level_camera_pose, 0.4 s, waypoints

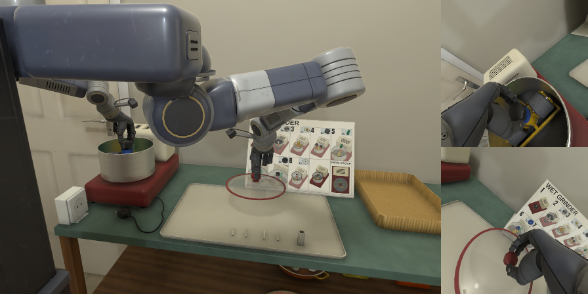R 130 410 914, 0 100 0, 11 0 99, 24, tips 15 28 124, 24 66 125, 6 67 124, -10 40 61, -21 40 55. L -347 338 1019, 0 100 0, -19 0 -98, 33, tips 16 -22 124, 24 -71 126, 7 -70 126, -10 -40 59, -21 -40 54. Base. Camera 542, 0 32 95, 100 -1 0
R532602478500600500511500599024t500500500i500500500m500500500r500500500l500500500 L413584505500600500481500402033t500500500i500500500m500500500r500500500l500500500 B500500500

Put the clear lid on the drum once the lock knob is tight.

R519593482500600500506500600008t505539481i497478492m500481491r500501496l500501497 L413584505500600500433500426018t505456481i497525492m499523491r500499498l500499498
